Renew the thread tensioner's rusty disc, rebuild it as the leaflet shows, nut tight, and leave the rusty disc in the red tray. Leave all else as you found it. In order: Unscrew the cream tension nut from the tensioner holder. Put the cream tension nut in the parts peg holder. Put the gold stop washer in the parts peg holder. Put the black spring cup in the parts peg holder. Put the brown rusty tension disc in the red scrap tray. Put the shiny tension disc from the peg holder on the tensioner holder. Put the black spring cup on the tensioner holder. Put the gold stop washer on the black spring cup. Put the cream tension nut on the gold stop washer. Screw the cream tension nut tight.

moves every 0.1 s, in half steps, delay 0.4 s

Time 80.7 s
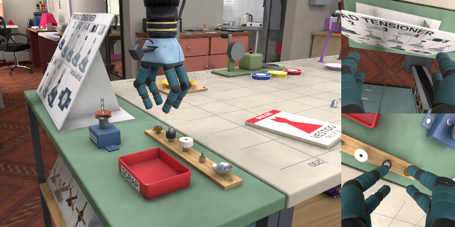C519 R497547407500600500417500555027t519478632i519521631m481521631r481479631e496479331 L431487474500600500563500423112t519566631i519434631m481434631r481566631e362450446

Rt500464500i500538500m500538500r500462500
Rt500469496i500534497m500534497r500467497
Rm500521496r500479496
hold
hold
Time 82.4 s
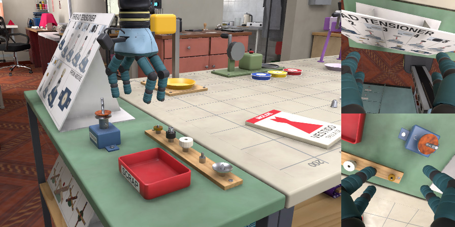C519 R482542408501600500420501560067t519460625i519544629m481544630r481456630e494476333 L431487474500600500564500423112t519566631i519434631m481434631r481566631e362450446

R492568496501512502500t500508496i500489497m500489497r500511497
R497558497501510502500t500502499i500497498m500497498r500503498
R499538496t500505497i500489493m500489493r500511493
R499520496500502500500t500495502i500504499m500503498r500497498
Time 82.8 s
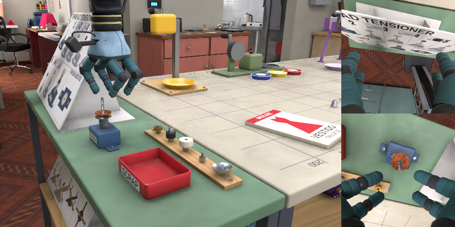C519 R470545409501600500425501566039t518473611i519528613m481528613r481472613e491474337 L431487474500600500563500423112t519566631i519434631m481434631r481566631e362450446

hold
hold
hold
R499500498i500501500
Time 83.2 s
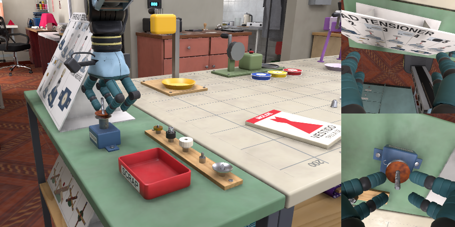C519 R470554409500600500429500570027t518478609i519521610m481521610r481479610e491479338 L431487474500600500563500423112t519566631i519434631m481434631r481566631e362450446

hold
Rt500504498i500496498m500496498r500504498
Rt500510498i500490498m500490498r500510498
Rt500510498
Rt500506499i500494499m500494499r500506499
Rt500501499i500499499m500500499r500500499
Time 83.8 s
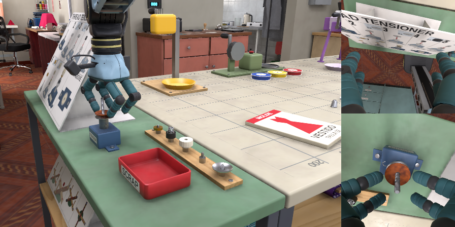C519 R470555409500600500429500570038t518473611i519527611m481526611r481474611e491479339 L431487474500600500564500423112t519566631i519434631m481434631r481566631e362450446

R501502497t500502498i500496497m500497498r500503498
Rt500503498i500495497m500496498r500504498
R501494497i500495498
R499482498
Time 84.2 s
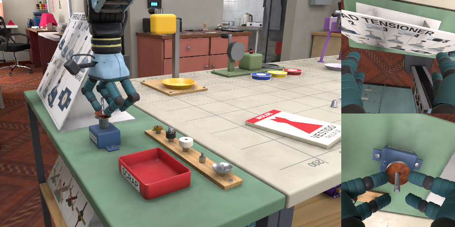C519 R469554409500600500429500570021t518482609i519519610m481518609r481482609e491479339 L431487474500600500563500423112t519566631i519434631m481434631r481566631e362450446

R499462498
R499444496
R500434494500504500500
R505432488500508500500e500464485
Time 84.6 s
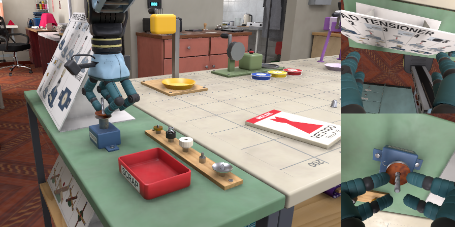C519 R470554409500600500429500570020t518482608i519518608m481515607r481485607e491479338 L431487474500600500564500423112t519566631i519434631m481434631r481566631e362450446

R518448471500510500500
R532468450500512500500
R548490422500514500500
R563506400500514500500
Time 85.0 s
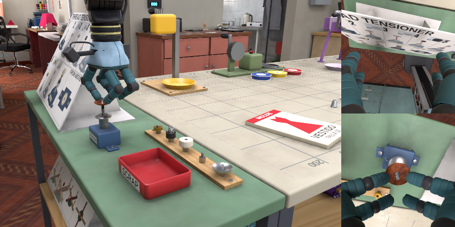C519 R470547409500600500429500570020t518482609i519518609m481514607r481486607e491476337 L431487474500600500563500423112t519566631i519434631m481434631r481566631e362450446

R569524388498514501500e541506392
R570538385498514501500e535512392
R568550386498516501500e529520392
R568556390498516501500e522526397
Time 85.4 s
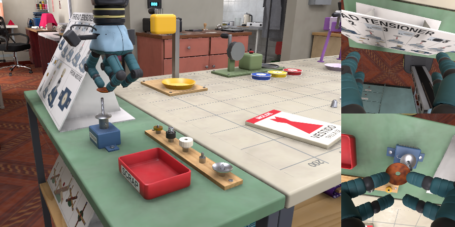C519 R474541403500600500434500575020t518482609i519518609m481514607r481486607e494472330 L431487474500600500563500423112t519566631i519434631m481434631r481566631e362450446

R562560398498516501500e514528407
R554558411498514501500
R537552438
R519542462499506498500
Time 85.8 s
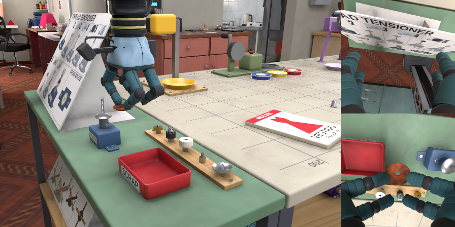C519 R485546385500600501440500580020t518482609i519518609m481514607r481486607e501473312 L431487474500600500564500423112t519566631i519434631m481434631r481566631e362450446

R507528483
hold
hold
hold
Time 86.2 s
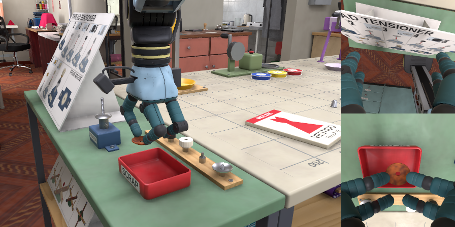C519 R495555371500600500446500584020t518482609i519518609m481514607r481486607e503478297 L431487474500600500564500423112t519566631i519434631m481434631r481566631e362450446

hold
R499508498
R499520496
R497538497
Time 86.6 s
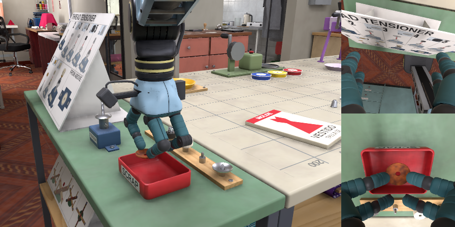C519 R496559369501600500448500585020t518482609i519518609m481514607r481486607e503479296 L431487474500600500563500423112t519566631i519434631m481434631r481566631e362450446

R497548497
R499544498
R499534498
hold
hold
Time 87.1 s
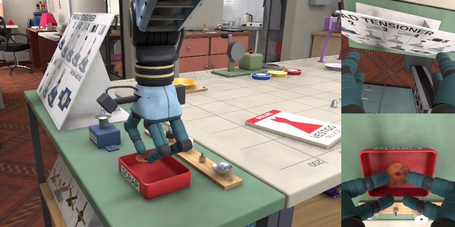C519 R496562368501600500448500585020t518482609i519518609m481514607r481486607e503481297 L431487474500600500563500423112t519566631i519434631m481434631r481566631e362450446

hold
hold
hold
hold
